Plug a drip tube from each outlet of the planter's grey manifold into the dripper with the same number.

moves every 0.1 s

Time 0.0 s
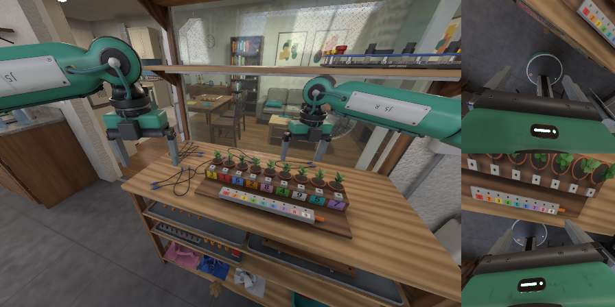C531 R559572360501600500600499503110e630531301 L451556330500600500600500503110e370516286 E499531

R500499499 L500499499
E490501
E467503
E443506
E433507
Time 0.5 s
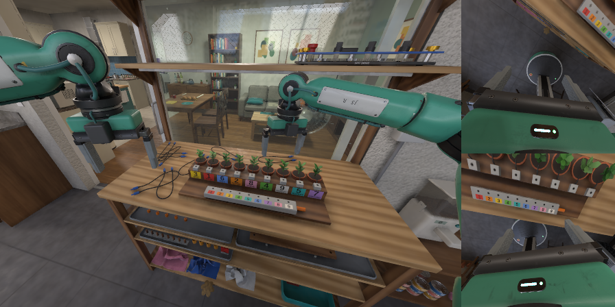C532 R539572368501600500598500518110e617530320 L436555322500600500598500518110e363515266 E490532

E445506
hold
hold
hold
hold
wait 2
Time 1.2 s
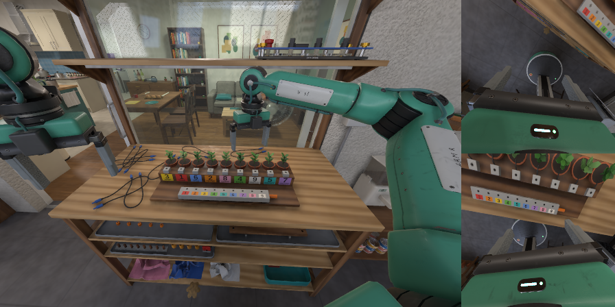C533 R517572372501600500595500532110e602530336 L423555311500600500594500533110e359515245 E481533

R500501496499501501500 L502500498500499498500
R496509483493504508500 L510503494498493488500
R492516468485509515473 L520504491496486477473
R489518457477514521500 L527500493493479467500e482526487
R487516450470519524460 L530494497490474459460e480531482
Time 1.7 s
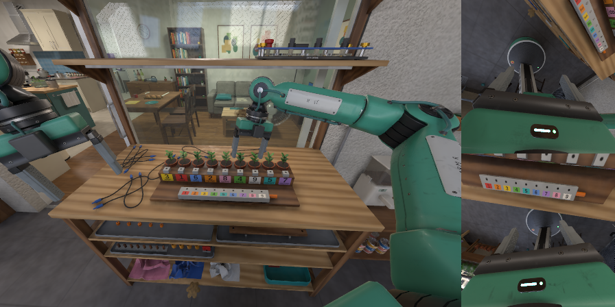C533 R514578360479596480595524517083e611538335 L431556309532595498582474552089e354523241 E481533

R488508451466522523474 L526485503487470457469
R490498455465523521469 L518477508485469458461
R492489461464524518500e533525477 L508472515483469459500
R495484467462525516500e531520474 L498469521481468460500
R499480476461525514500 L485470527480467461500
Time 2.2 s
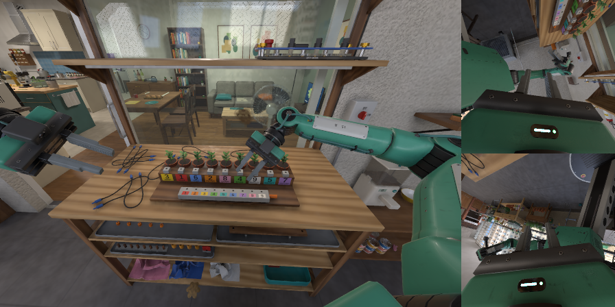C533 R509577338432554450573547451030e629554323 L438544315588546515506459591031e345540228 E481533

R502477483461524512500 L473473532480467462500e491522472
R505477491460524510500 L459479535479467462500e493521472
R507477500459524509500 L450485535477467462500e495519473
R504474518457526507500 L451488527475472461500
R502471536456527505500 L461488516476479463500
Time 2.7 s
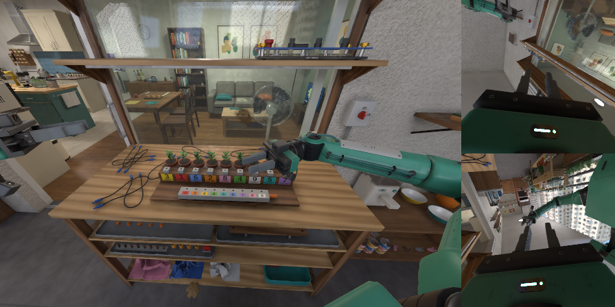C533 R511564338405504469531496405030e643561307 L416533333580497560442521578031e341550214 E481533

R505474545456526505500 L479493507486489477500
R509481544458524506500 L494497502496496492500
R508490527474515504500 L500499500
hold
R500498499
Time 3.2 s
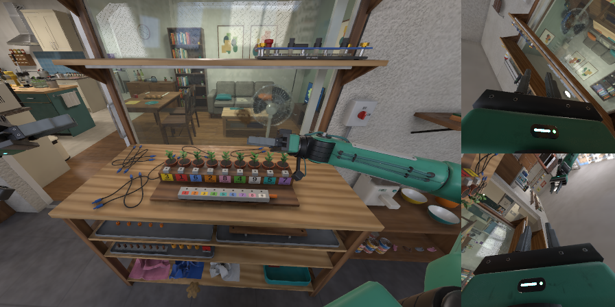C533 R513556355401490504502444417030e646562301 L410532335571489569441543568031e341553210 E481533

hold
hold
R500499499
R500498498 L502498498
L502498497
hold
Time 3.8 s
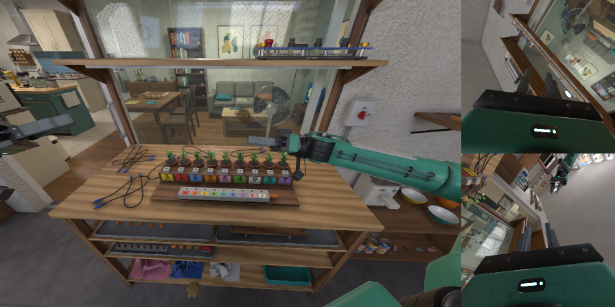C533 R513555355401490504502444417030e646562301 L411532335572489569441542568031e341553210 E481533

hold
hold
R506496509488506503500 L489497500493496489500
R512493520475513505500 L477497501486491478500
R519496530465517507500 L466502503481487468500
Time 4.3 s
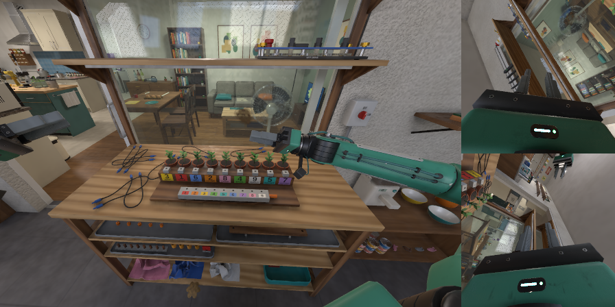C533 R517554361403488520496425434030e648562299 L404531336562484577447564556031e341554207 E481533

R525502538458520510500 L457509505476484462500
R529510539455521512500 L453519505474483459500
R531516535455521512500 L454525502475484459500
R531521527458519512500 L460532498476485462500
R531524520460518511500 L464534494477486465500
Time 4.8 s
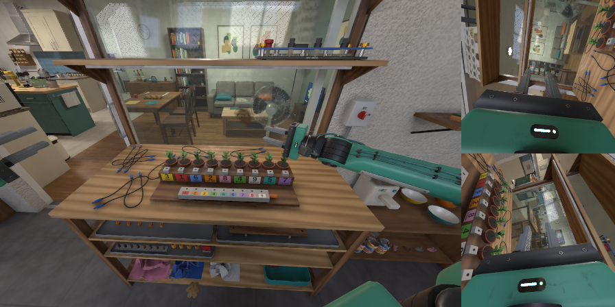C533 R533562380420503560506401513030e651563291 L380545337524493597505600506031e342560196 E481533

R531526515461518511500 L467539489476485465500
R532531510460519512500 L468546483474483462500
R533534504460521512500 L472553477474482461500
R532535497461522512500 L477555471474480461500
R532535491462522512500 L482555464473479461500
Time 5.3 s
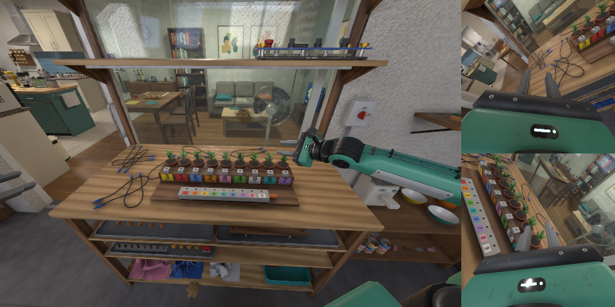C533 R550581383442539572543440568030e654563284 L364573325499533594574563479031e344563184 E481533

R531535486462523511500 L488555458473478463500
R530534480463524511500 L494554453473476465500
R529534474464524511500 L500551448473475466500
R523527475471520508500 L503538457479481474500
R514517481481513505500 L503520475487489486500
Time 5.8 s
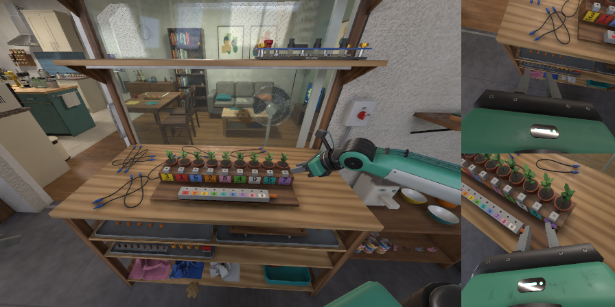C533 R565598372459572557578495562030e656562278 L362598302497572569600503501031e349565173 E481533

R507509490489507502500 L501508490494495494500
R502503497
L500499499
hold
hold
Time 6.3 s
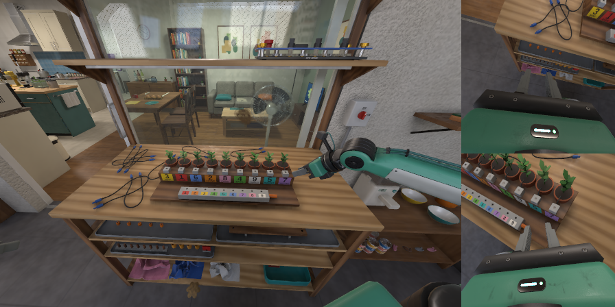C533 R566600370461575553581500559030e656562277 L362600300498574567600500503031e349565172 E481533

hold
hold
L499499500
hold
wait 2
R501497499 L500497499
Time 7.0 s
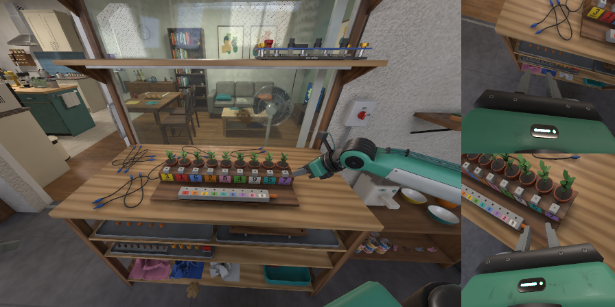C533 R566599370461575553580500559030e656562277 L362599300498574567600500503031e349565172 E481533

R501492499e500496500 L500493499e500494501
R500486499e500489501 L501486499e499488502
R500480499e500485501 L501480499e499485502
R500481498e500486501 L500480499e500485501
R501484499e500486501 L500484499e500485501
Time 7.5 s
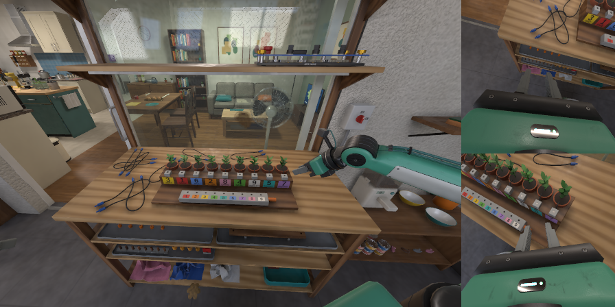C533 R566597370461575553580500559030e656563277 L362597300498574567600500503031e349565172 E481533

R501485499e500485501 L501485499e499485501
R500484499e500485501 L501484500e499485502
R500485499e500485501 L500485499e499486501
R500486499e500486501 L500486499e500486501
R500486499e500487500 L500486499e500485500
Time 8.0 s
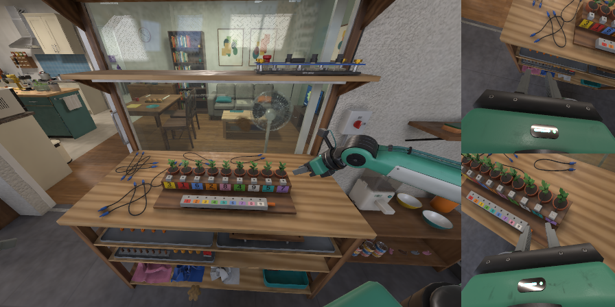C533 R566597370461575553581500559030e656563277 L362597300498574567600500503031e349565172 E481533

R501485499e500486500 L500484499e500486501
R501485499e500486500 L500485499e500487501
R500486499e500486501 L501486499e500486501
R500485499e500486501 L501485499e500485501
R500484499e500485500 L500484499e500485501
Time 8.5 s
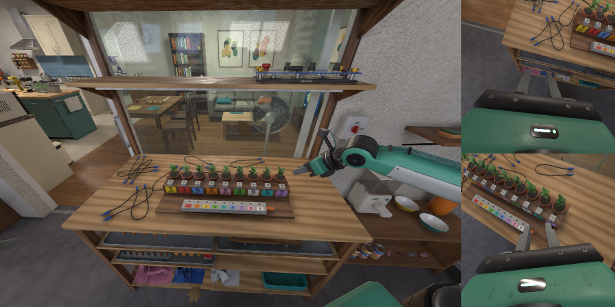C533 R566597370461575553580500559030e656563277 L362597300498574567600500503031e349565172 E481533

R501484499e500485500 L500485499e500485501
R501484499e500485500 L500484499e500484501
R500483499e500484501 L501484498e500484501
R500484499e500483501 L501483499e500484501
R500485499e500483500 L500485499e500483501
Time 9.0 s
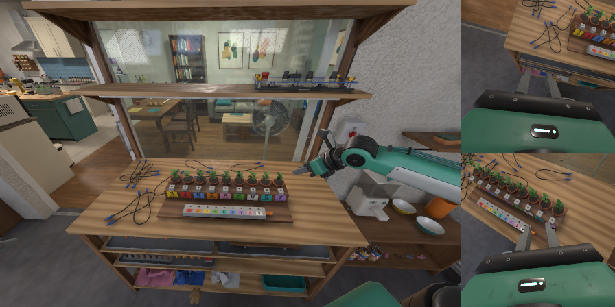C533 R566598370461575553580500559030e656564277 L362598300498574567600500503031e349566172 E481533

R500488499e500483500 L500489499e500482501
hold
hold
L500498499
hold
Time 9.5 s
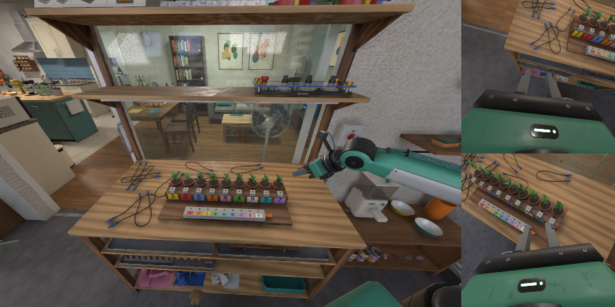C533 R566599370461575553581500559030e656563277 L362599300498574567600500503031e349564172 E481533

hold
hold
B501500495
B503500486
R501499499 B505499476
B506499467
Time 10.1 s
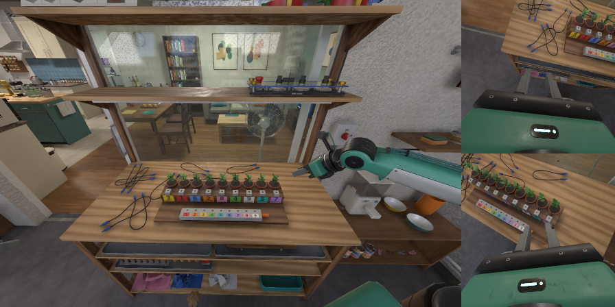C533 R566599370461575553581500559030e656563277 L362599301498574567600500503031e349565173 E481533

B508499458
B510498450
B511498443
L501499499 B512498436
B513497431
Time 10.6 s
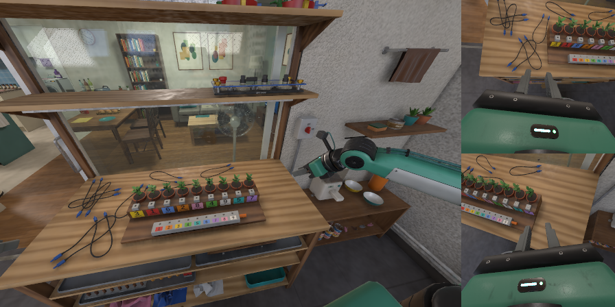C533 R566599370461575553581500559030e656563277 L362599300498574567600500503031e349565172 E481533

B514497427
B514497424
B515497422
B515497421
B515497422
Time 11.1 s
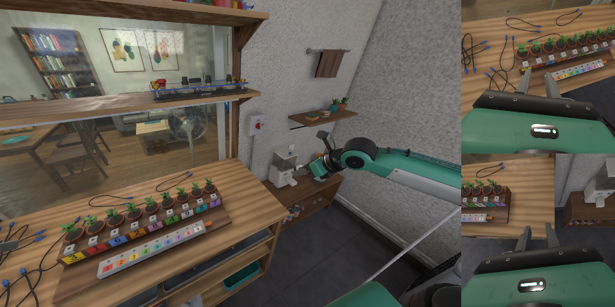C533 R566599370461575553581500559030e656563277 L362599300498574567600500503031e349565172 E481533

B514497424
B514497427
B513498431
B512498437
B511498444
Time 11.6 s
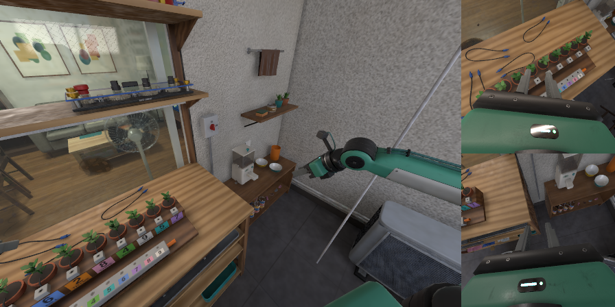C533 R566599370461575553580500559030e656563276 L362599300498575567600500503031e349564172 E481533

B509498451
B508499458
B506499467
B504499478
B502499488
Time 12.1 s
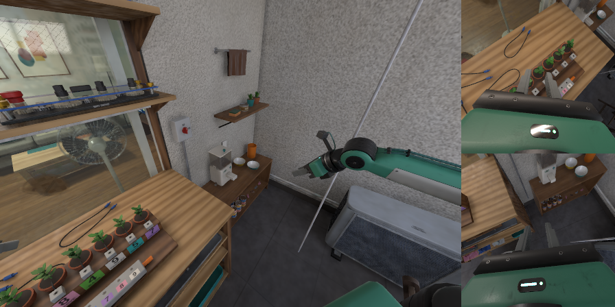C533 R566599370461575553580500559030e656563276 L362599300498575567600500503031e349564171 E481533

hold
hold
R500499499
hold
hold
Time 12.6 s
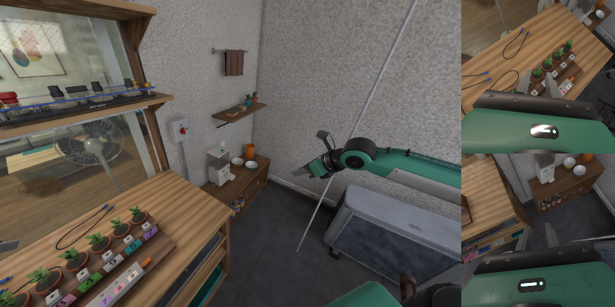C533 R566599370461575553580500559030e656563277 L362599300498574567600500503031e349565172 E481533

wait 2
E501500
E512502
E536505
E568510
E599515
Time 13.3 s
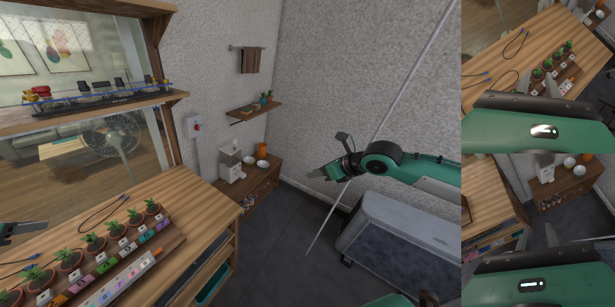C534 R584599360468575558587500548030e661562256 L372599318507574566600500490031e343564192 E489534

E625519
E641522
E646522
E640521
E623519
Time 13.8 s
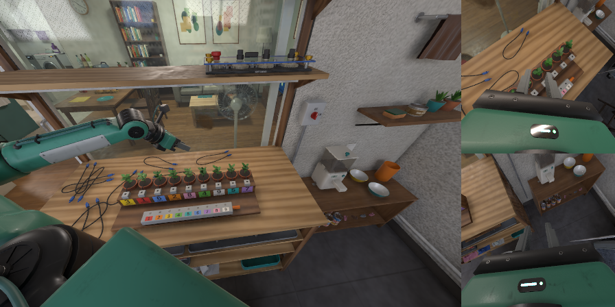C540 R651597272515575564597500477030e638560143 L465597382549574545567500426031e359562309 E531540

E596515
E561509
hold
hold
hold
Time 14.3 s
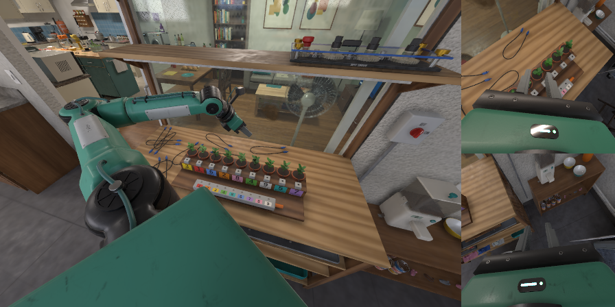C543 R656596219536575556584500445030e600559102 L519595385562574525538500408031e394561353 E551543

hold
hold
hold
L492505507500501500500
L484512517500502500500
L475519526500503499500
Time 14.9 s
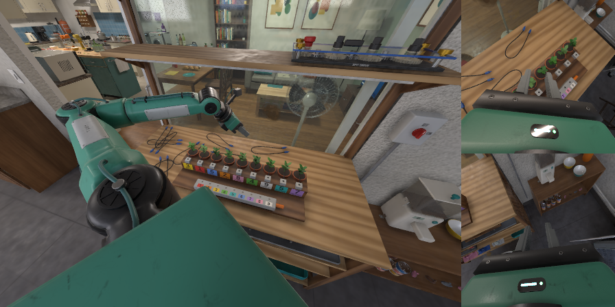C543 R656596218536575555584500445030e599559102 L515599391562574524536500407031e392561351 E551543

L469524533500503499500
L466526537500503500500
L466526538500504500500e493504491
L467527537500504500500
L466527537501504500500
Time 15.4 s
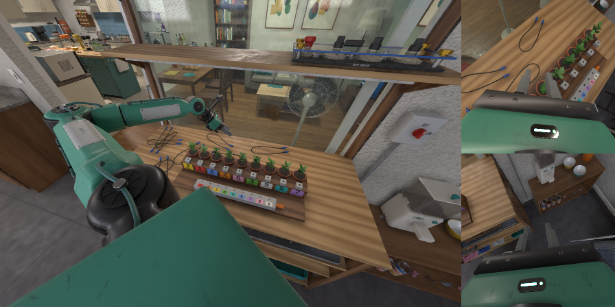C543 R656595218536575555584500445030e600559102 L497614411564574519529499404031e388562346 E551543

L465527537501504500500
L466526538501504499500
L467526538501504499500
L466527537501504500500
L467526536501503500500
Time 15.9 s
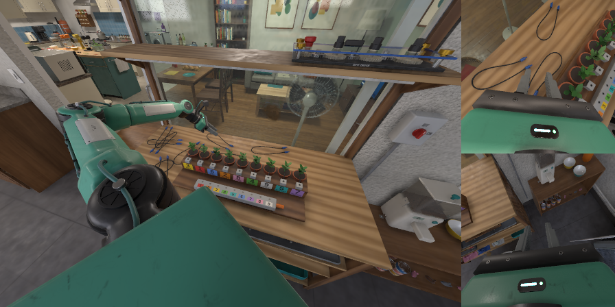C543 R656595218536575555584500445030e600559102 L478630432567573514521499402031e391562349 E551543

L469525535501503500500
L475519528501503500500
L482513520
L490507509500501500500
L496501501
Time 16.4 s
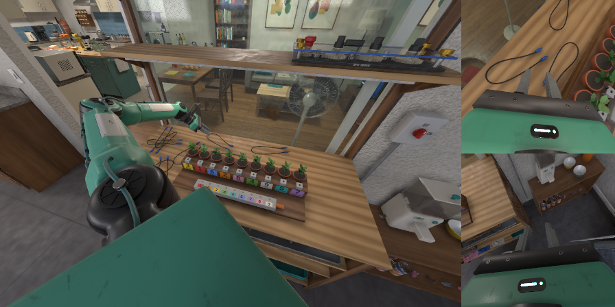C543 R656595218536575555584500445030e600559101 L468639444568573511517499401031e400562357 E551543

hold
L500498499
R499500501 L502497499501500501500
R494505509 L508490499506504502500
R488510519501499500500 L516480498511510502500
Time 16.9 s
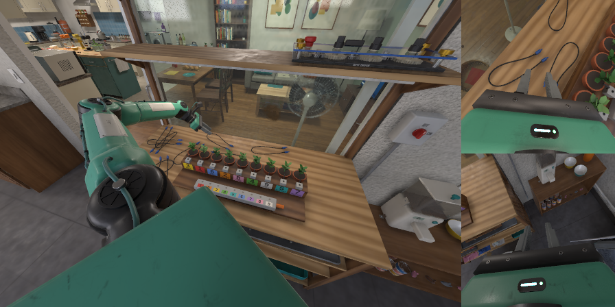C543 R654597221536575556584500445030e601559102 L470636444567573513512506401031e399562357 E551543

R482516531501498499500 L526469496517515503500
R478520540501498499503 L533463496522519505500
R475522545502498499500 L539465496524521506500
R474523545502498499500 L545472495525521507500
R474523545502498499500 L550482494525521507500
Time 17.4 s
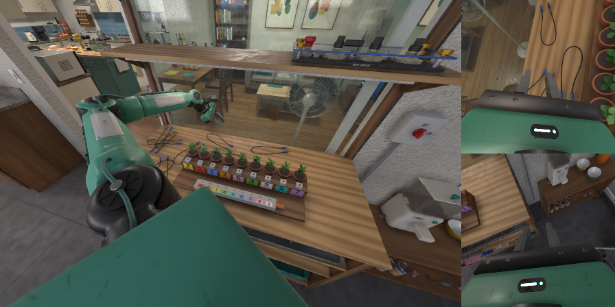C543 R641609245536573559586500448033e618561117 L492619442564574520474546415031e400561358 E551543

R474522546502498500500e537510546 L554491493524522507500
R474522546502498500500 L555497493524522508500e526496519
R474522546502498499503 L557497493524521509500e530492521
R474523545502498499500e526523555 L557497493524521509500e534490521
R474523545502497499500 L557498492524521509500e538490521
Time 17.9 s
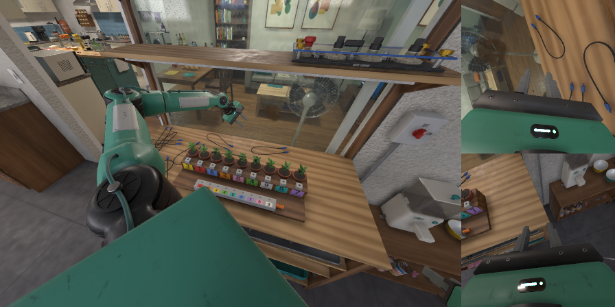C543 R626622271534570563588501452036e635569145 L523618439562574528437567462031e414558368 E551543

R474522545 L557496492524521510500
R474521545502498499500 L556497491523522511500
R474522546502498499500 L556500491523522511500
R474522545502498499503e502525556 L554504492522521511503
R474522544502498499500e498523555 L551513492522521512500
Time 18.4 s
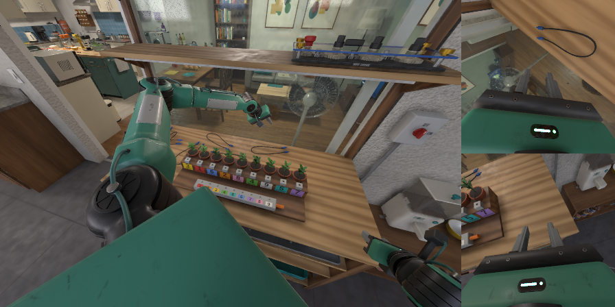C543 R612635297533567566590500455039e640585177 L554619435559573535419555521034e438554377 E551543

R476521542502498499500e494523550 L547523492523521513500
R480517533501498499500e492520539 L544531492523521513500
R486511523e494512527 L542535492522521513500
R493505511501499500500e497505514 L539538492520520513500
L536539492519518513500
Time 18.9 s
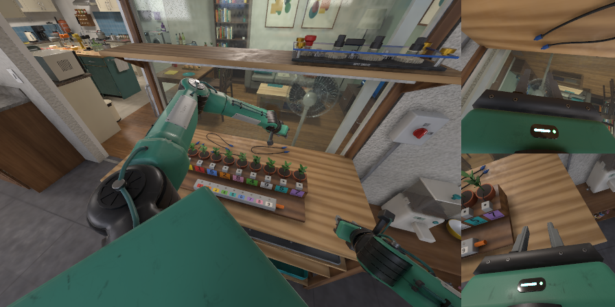C543 R604642311532566568591500458039e637593196 L578638432555572542428515568034e466556380 E551543

L527543494515514510500
L517546496509509506500
R499499499 L506542498504504503500
L500531499
L498516499
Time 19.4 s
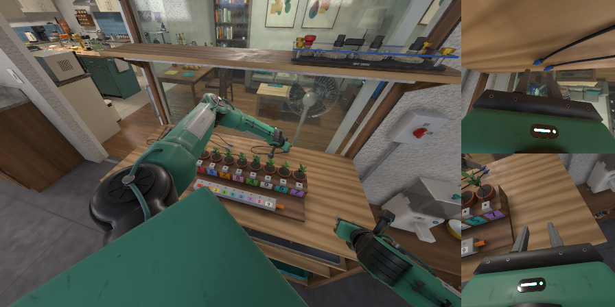C543 R604642311532566568591500458039e637593196 L585660431554572544437500577034e481568379 E551543

hold
hold
hold
hold
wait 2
R501499498 L499498497
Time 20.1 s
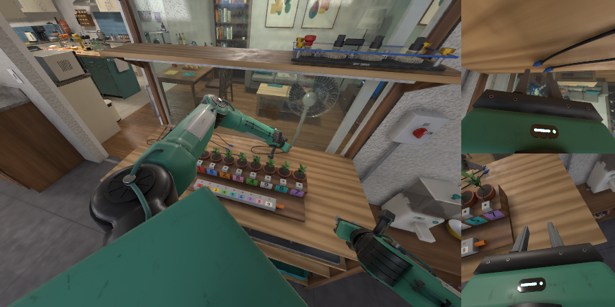C543 R604642311532566568591500458039e637593196 L585660431554572544436501577034e482569379 E551543

hold
hold
hold
L502501500502508498497e508498499
L504504500503517496500
